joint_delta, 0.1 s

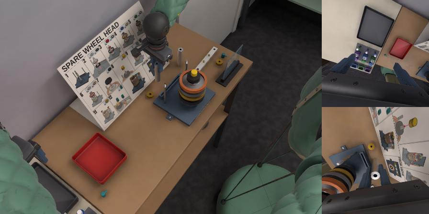R joints 96 28 -111 111 -91 71 8, 675 3 994, 0 0 -100, 96 -26 0, 21. L joints -30 117 20 101 111 -73 20, 709 594 1185, 0 0 -100, 0 -100 0, 110. Torso joints 778. Camera 298 659 1903, 26 -47 -84, -88 -47 -1

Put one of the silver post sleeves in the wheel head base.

R533494521519537523515479 L499500500500500500500500
